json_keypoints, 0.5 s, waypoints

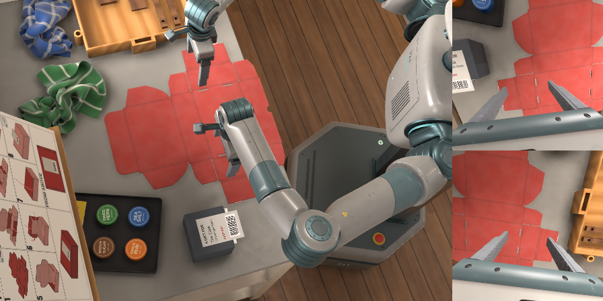R 691 -43 105, -2 3 -100, 40 -92 -3, 105. L 579 216 105, 0 -3 -100, 39 -92 3, 111. Base. Camera 672 849 1616, -6 -39 -92, -99 -11 11
{"right": {"points": [693.4, -45.7, 225.2, 666.2, 14.8, 107.3, 715.8, -99.9, 103.3]}, "left": {"points": [579.4, 219.6, 224.6, 605.2, 156.0, 106.4, 553.6, 276.1, 102.9]}, "base": [0.0, 0.0, 0.000]}

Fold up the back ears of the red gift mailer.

{"right": {"points": [731.0, -34.1, 138.4, 704.5, 28.3, 22.0, 752.9, -83.5, 15.1]}, "left": {"points": [614.6, 236.7, 138.2, 640.7, 175.8, 21.8, 594.0, 284.6, 14.9]}, "base": [-0.1, -0.1, 0.000]}
